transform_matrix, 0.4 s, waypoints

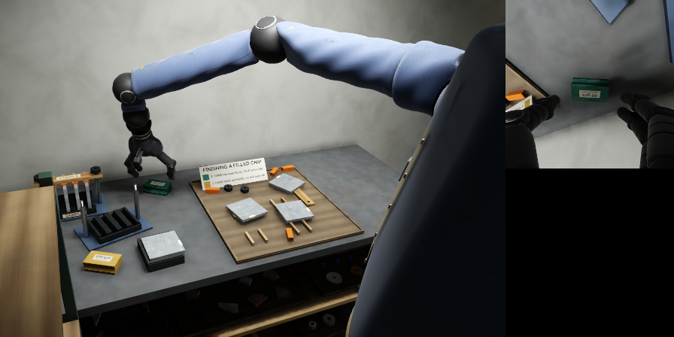R 1003 -373 939, 11 -35 -93, 95 31 0, 101, tips 0 -63 176, 15 61 178, -15 61 178. Camera 97 611 1654, 41 -78 -46, -87 -49 5
matrix: -0.287 0.951 0.113 1.003 0.884 0.308 -0.350 -0.373 -0.368 0.000 -0.930 0.939; gripper: 0.101; thumb: 0.000 -0.063 0.176; index: 0.015 0.061 0.178; middle: -0.015 0.061 0.178

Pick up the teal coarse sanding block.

matrix: -0.290 0.949 0.121 1.008 0.881 0.314 -0.353 -0.392 -0.373 0.004 -0.928 0.877; gripper: 0.102; index: 0.015 0.062 0.178
